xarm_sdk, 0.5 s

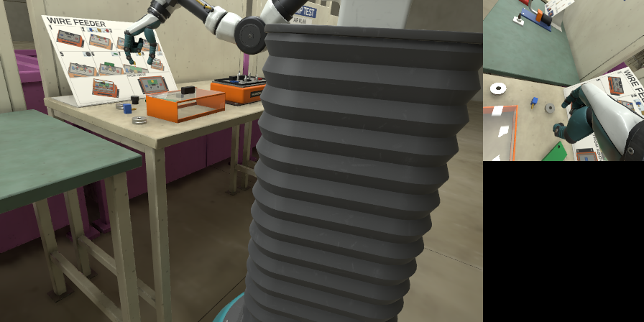R 602 -195 1003, 0 0 -100, 78 63 0, 23, tips 15 20 124, 15 73 125, 6 43 74, -10 40 66, -21 39 59. Base. Camera 19 655 1089, 25 -89 -38, -96 -29 6
arm.set_servo_cartesian([602.0, -195.1, 1002.6, 180.0, -0.1, 129.0])
arm.set_gripper_position(205)
arm.move_thumb(14.8, 20.2, 124.0)
arm.move_index(14.9, 73.4, 125.1)
arm.move_middle(6.5, 43.4, 74.3)
arm.move_ring(-9.6, 40.3, 66.2)
arm.move_little(-21.2, 39.3, 59.5)
base.move(0.0, 0.0, 0.0)

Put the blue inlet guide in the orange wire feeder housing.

arm.set_servo_cartesian([604.3, -137.8, 948.2, 179.9, -0.1, 140.2])
arm.set_gripper_position(203)
arm.move_thumb(14.6, 20.1, 124.0)
arm.move_index(14.4, 73.6, 125.0)
arm.move_middle(6.4, 43.8, 74.3)
arm.move_ring(-10.2, 40.3, 66.3)
arm.move_little(-20.6, 38.9, 59.5)
base.move(-0.1, 0.0, 0.0)
